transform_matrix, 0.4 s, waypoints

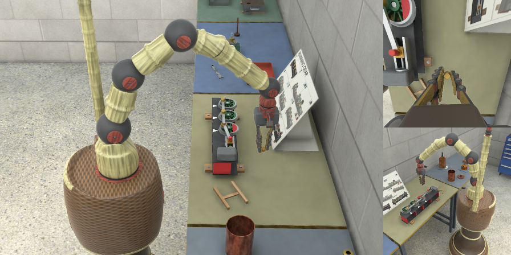R 625 39 141, 0 0 -100, 100 -9 0, 18. Base. Camera 135 -1421 1345, 11 80 -59, 99 -14 -1
matrix: 0.094 0.996 -0.001 0.625 0.996 -0.094 -0.001 0.039 -0.002 -0.001 -1.000 0.141; gripper: 0.018
base: 0.000 0.000 0.000

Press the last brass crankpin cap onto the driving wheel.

matrix: 0.138 0.990 -0.007 0.547 0.990 -0.138 0.006 0.161 0.005 -0.008 -1.000 0.174; gripper: 0.007
